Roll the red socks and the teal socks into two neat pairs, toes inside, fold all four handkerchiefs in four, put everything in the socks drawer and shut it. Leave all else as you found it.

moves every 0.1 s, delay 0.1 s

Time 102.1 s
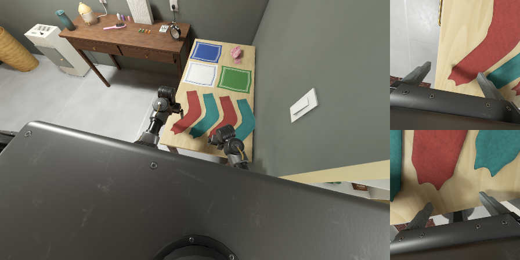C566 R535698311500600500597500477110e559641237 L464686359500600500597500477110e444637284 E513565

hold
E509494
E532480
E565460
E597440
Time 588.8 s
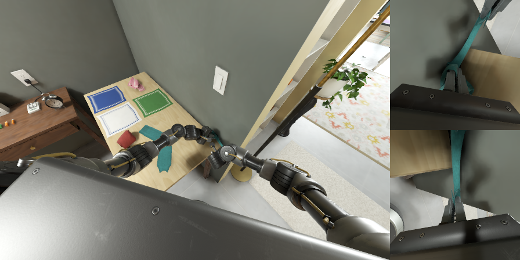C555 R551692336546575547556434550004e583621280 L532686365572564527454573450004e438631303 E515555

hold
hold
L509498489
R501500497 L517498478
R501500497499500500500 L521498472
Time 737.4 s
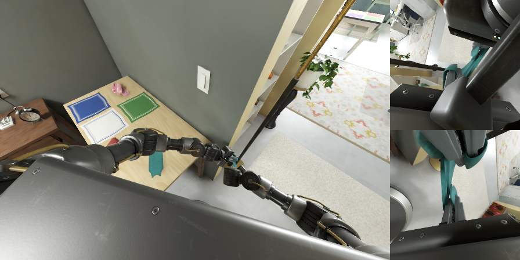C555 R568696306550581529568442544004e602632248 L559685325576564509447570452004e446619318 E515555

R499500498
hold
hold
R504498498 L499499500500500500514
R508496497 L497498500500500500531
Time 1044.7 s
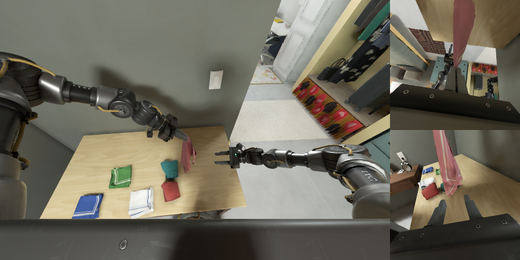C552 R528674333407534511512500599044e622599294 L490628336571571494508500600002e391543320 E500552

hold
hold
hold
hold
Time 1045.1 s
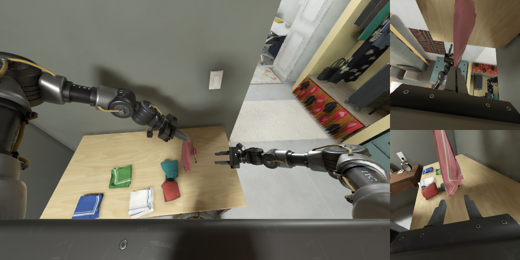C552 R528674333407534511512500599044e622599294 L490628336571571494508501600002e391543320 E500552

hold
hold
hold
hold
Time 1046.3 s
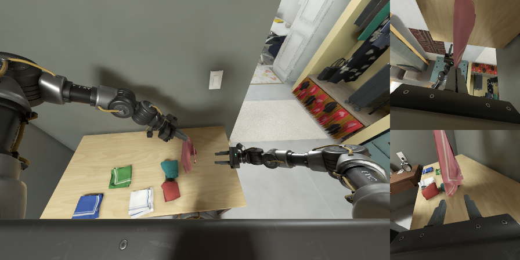C552 R528674333407534511512500599044e622599294 L490628336571571494508500600002e391543320 E500552

hold
hold
R496500499500504500500 L501500499501496500500
R492500497500508500500e502505494 L501500500501491500500
R491500496501509501500e501507493 L500500499500488500500
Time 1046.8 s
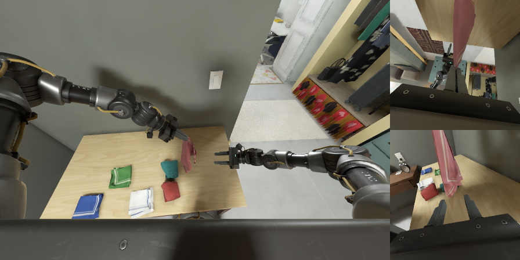C552 R527674332407534516517500599044e622600292 L490628335571571499502500600002e390544320 E500552

R492500497501510501500 L500499499500488500500
R492501497500510501500 L500500499500488500500
R492500498500510500500 L501500500500488500500
R492500497500510500500 L501500500500488500500
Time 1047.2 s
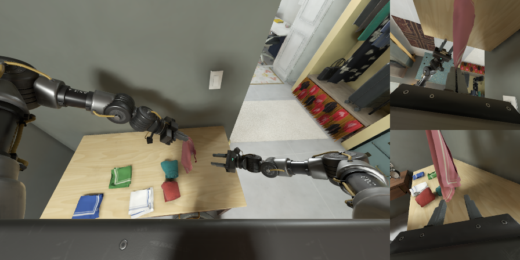C552 R523675331410533529531500595044e623604289 L490628336570571511485500599002e389545319 E500552

R492500497500510501500 L500500500500488500500
R492500497500509501500 L500500500500488500500
R492500497501509500497 L500499500500488500500
R492500497501510500500 L500500500500488500500
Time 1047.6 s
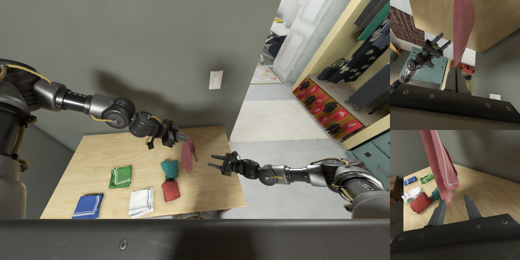C552 R520675330415533541544500590044e622609285 L490627336567571523467500595002e389547319 E500552

R492501497500510501500 L500500499500488500500
R492500497500509501500 L500500500500488500500
R492500497501509501500 L500500500500488500500
R492500496501510501500 L500500500500488500500
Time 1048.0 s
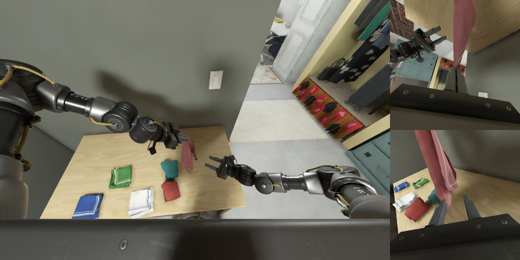C552 R516675329421532553555500583041e619614280 L490628336562571534452500587002e391548320 E500552

R493500496500510500500 L499500499501488500500
R492500497500510500500 L499499499501488500500e515495507
R493500497500509500500 L499500499500489500500
R496500498500506501500 L500500500500493500500
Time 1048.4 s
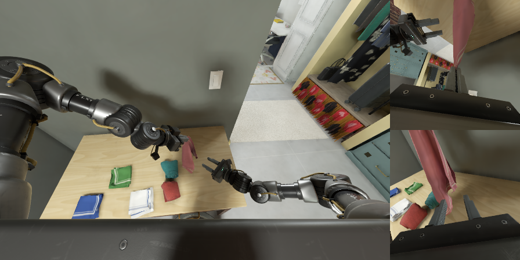C552 R513675327429532563567500575041e616620276 L490627335556570544438500578002e396546323 E500552

R499500499
hold
hold
hold
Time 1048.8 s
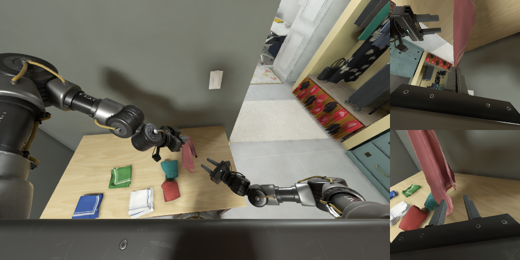C552 R513675327430531565568500573041e615622275 L490627335554570546436500577002e397546323 E500552

hold
hold
hold
hold
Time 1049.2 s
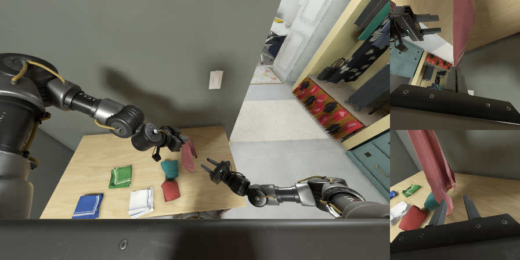C552 R513675327430531565568500573041e615622275 L490627335554570546436500577002e397546323 E500552

hold
hold
hold
hold
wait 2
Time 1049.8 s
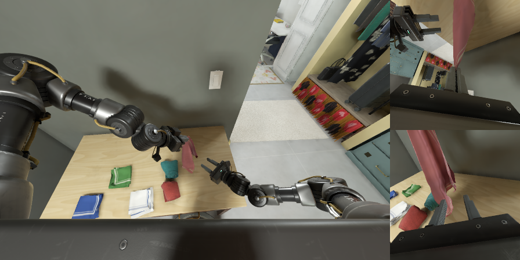C552 R513675327430531565568500573041e615622275 L490627335554570546436500577002e397546323 E500552

hold
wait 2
R492503509501498500494e491500510
R483506518501497501490e482502516
R479508522501497502500e478504516 L500500501
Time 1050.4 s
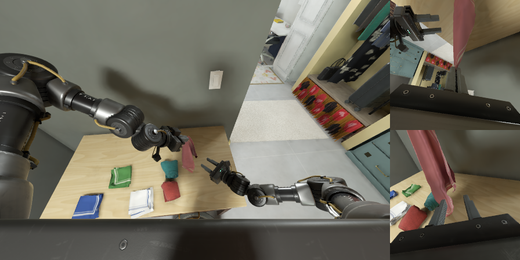C552 R511676330429530564567500574032e611622278 L490627336554570546436500577002e397546324 E500552

R480508521501497502500
R483506516501498501500
R487505511
R489504509
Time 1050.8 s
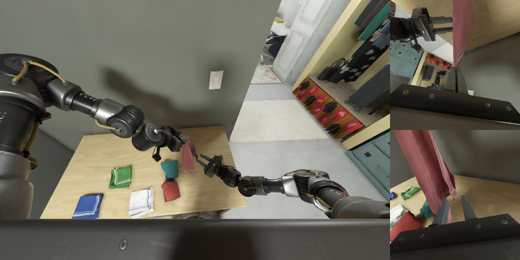C552 R503679337426527562564500577031e603624282 L490628335554570546436500577002e397546323 E500552

R489504509
R488504510
R489504509
R493502506
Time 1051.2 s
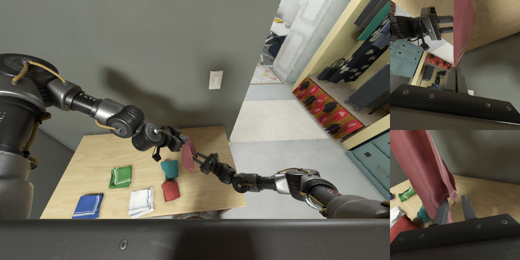C552 R498681342426527562564500577031e598626284 L490628336554570546436500577002e397546323 E500552

hold
hold
R501500499500500500485
hold
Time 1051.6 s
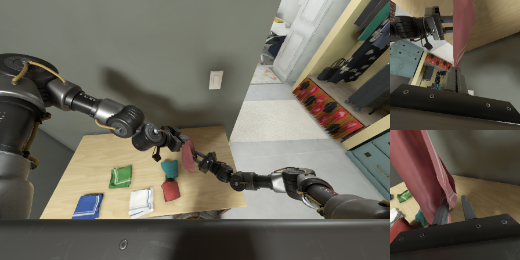C552 R497681343426528562564500577031e597626285 L490628336554570546436500577002e397546323 E500552

hold
hold
R500500500500500500485
hold
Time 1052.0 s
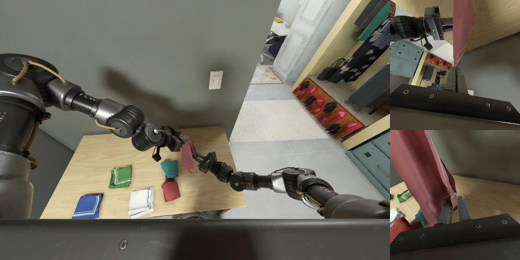C552 R497681342426528562564500577016e597626284 L490628336554570546436500577002e397546323 E500552

hold
hold
hold
hold
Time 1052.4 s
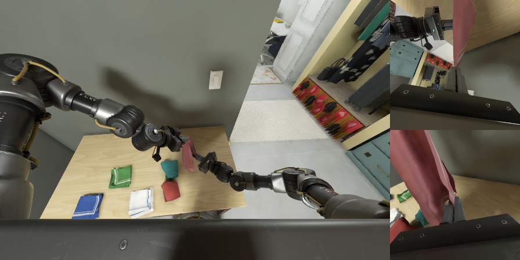C552 R497681342426528562564500577002e597626285 L490628336554570546436500577002e397546323 E500552

hold
hold
R511496499499496495500 L500501499500502500500
R523492499497493489500 L500502498500505500500
R529491500496492487500e534465521 L501503498500507500500
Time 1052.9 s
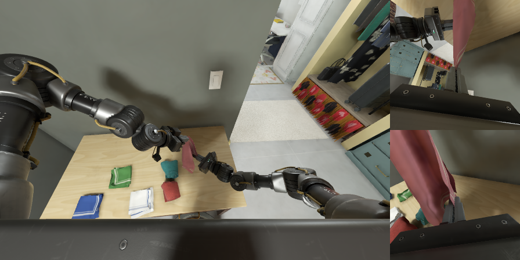C552 R500680342426532559562498579002e603621287 L490628335555570545437500578002e396547323 E500552

R528491499496492487500 L501503498500507500500
R528490500496492487500 L500503498500507500500
R527489499495491487500 L500502498500507500500
R526488498495491487500 L500502497500507500500
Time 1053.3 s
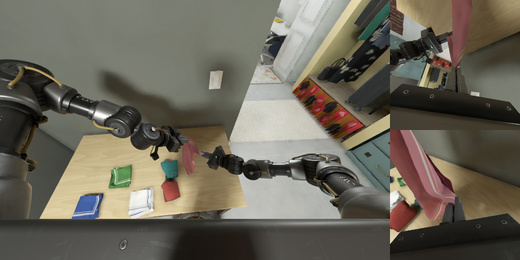C552 R512676342427549549552492585002e615606294 L490629334559571538446500584002e392549321 E500552

R526488498496492486500 L500502497500507500500
R525486499496492486500 L500503498500507500500
R524484499496491487500 L500503498500507500500
R523484498495491487500e508462516 L500503498500507500500
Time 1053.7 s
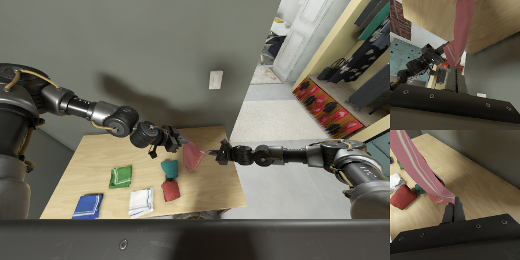C552 R521671341432563539541489590002e620596298 L490630334562571533454500589002e390550320 E500552

R522483497495492487500e506461516 L500503498500507500500
R520481497496492486500 L500503498500507500500
R518479497496491486500 L500503498500507500500
R517478497495491486500 L500502497500507500500
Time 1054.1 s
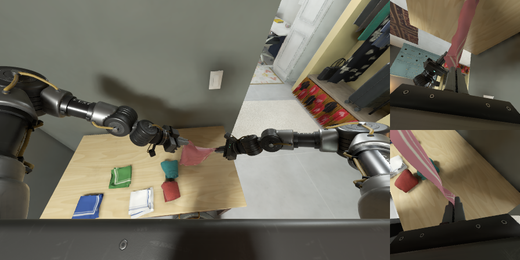C552 R531663340443578526527488596002e623577305 L490632333566571526464500593002e388551319 E500552

R517478496495492487500 L500502497500507500500
R514477496495492487500 L500503498500507500500
R512476496496492486500 L500503498500507500500
R511475496496491486500 L500503498500507500500e501498501
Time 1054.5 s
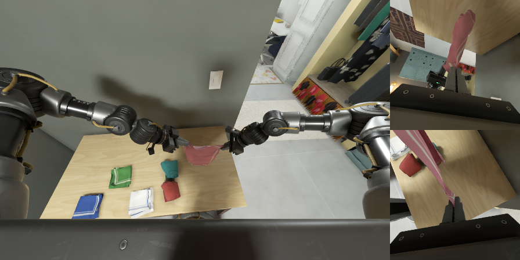C552 R537654339456588515513490599002e621563311 L490633332568571519473500596002e388552319 E500552

R510475495495491486500 L499503498500507500500
R509474495495492486500 L500503498500507500500
R507474496496492487500e477465515 L500503498499507500500
R505473495496492487500 L500503498499507500500
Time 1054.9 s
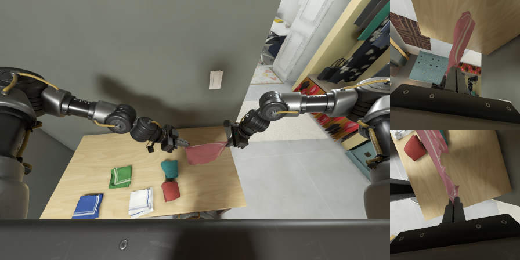C552 R542643337472596505500495600002e613550317 L490634331570571512483500599002e388551319 E500552

R505475495496492487500 L500502498500507500500
R504485496497495491500
L500500499
hold
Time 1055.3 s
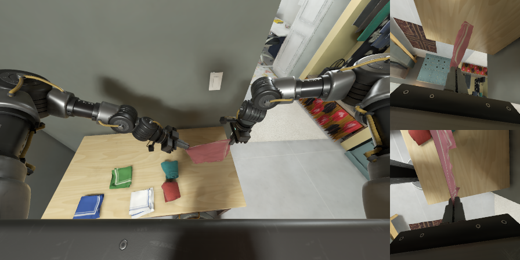C552 R544637335486599499491500600002e607543320 L490637331570571506491500600002e389553319 E500552

hold
hold
hold
hold
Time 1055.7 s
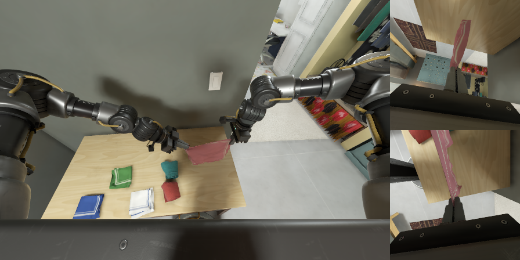C552 R543637335486599499491500600002e606543320 L490637330570571506491500600002e389553319 E500552

hold
hold
hold
hold
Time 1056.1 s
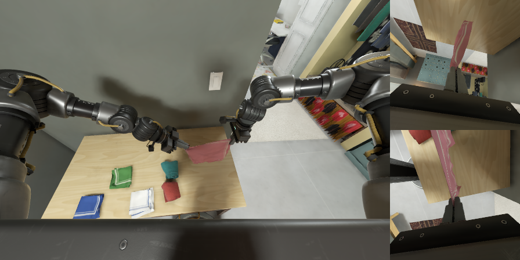C552 R544637335486599499491500600002e607543320 L490637330570571506491500600002e389553319 E500552

hold
L500500500500501500500
hold
hold
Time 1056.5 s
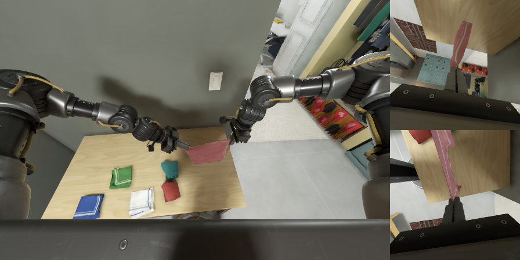C552 R544637335486599499491500600002e606543320 L490637330570571506491500600002e389553319 E500552

hold
hold
R500497512 L500497511
R500497523 L499497523
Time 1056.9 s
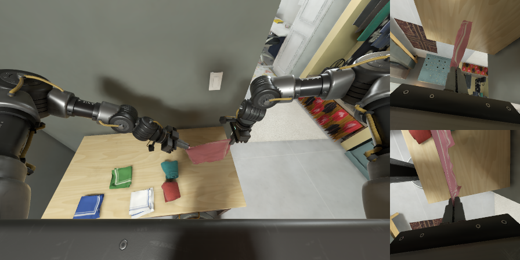C552 R544637336486599499491500600002e606543321 L490637331570571506491500600002e389553320 E500552

R500498530 L499499529
R500500530 L499501529
R500500529 L500500529
R500500528 L500499529
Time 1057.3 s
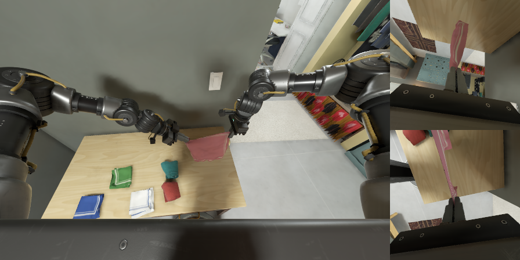C552 R543636348486599499491500600002e602543322 L490636343570571506491500600002e392552321 E500552

R500500528 L500499528
R500499528 L499500528e511498506
R500499528 L499500528
R500500527 L500500527
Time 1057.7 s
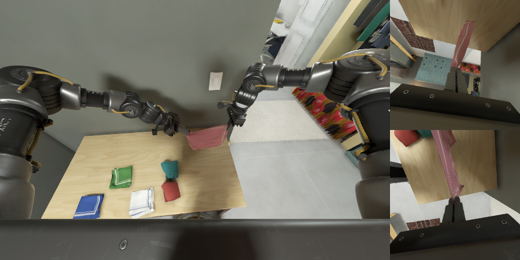C552 R543636360486599499491500600002e596544325 L490636355570571506492500600002e396552323 E500552

R500500517 L500500517
L500500506
R501499500
Re499496500
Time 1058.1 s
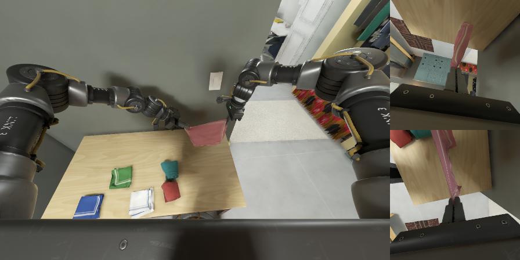C552 R543636365486599499491500600002e593544325 L490636360570571506491500600002e398552323 E500552

hold
hold
hold
hold
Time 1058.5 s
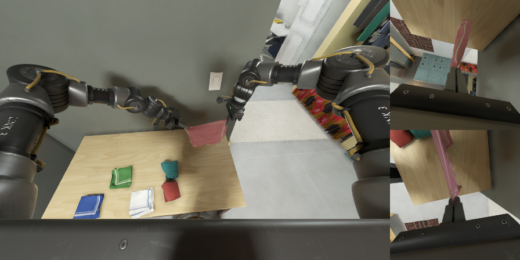C552 R544636366486599499491500600002e593543326 L490636361570571506491500600002e398552324 E500552

hold
R501501499 L500501499
R501502499 L500502499
hold
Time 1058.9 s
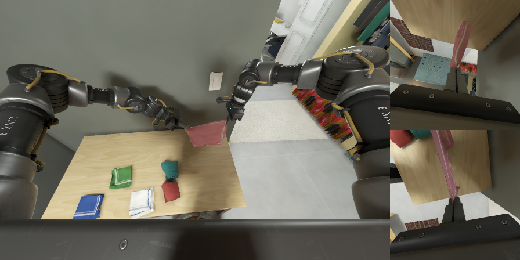C552 R544637366486599499491500600002e593543326 L490637361570571506491500600002e398553324 E500552

hold
hold
hold
hold
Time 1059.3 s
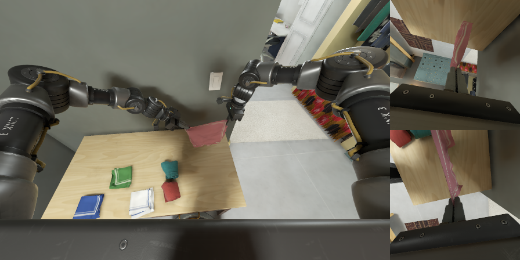C552 R544637365486599499491500600002e593543326 L490637360570571506491500600002e398553324 E500552

R500502499 L499502500
R500508500e500509500 L499508500e500508500
R500517500e500517500 L500517500e500516500
R500524500e500524500 L500524500e500523500
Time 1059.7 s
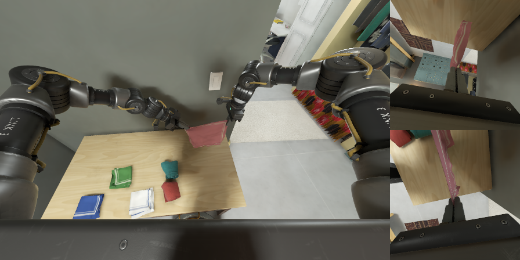C552 R544637366486599499491500600002e593545326 L490638361570571506491500600002e398554324 E500552

R500527501e500525500 L500527500e500525500
R501527500e500526500 L500528500e500526500
R500524500e500524500 L500525500e500524500
R500518500e501520500 L499517500e498518500
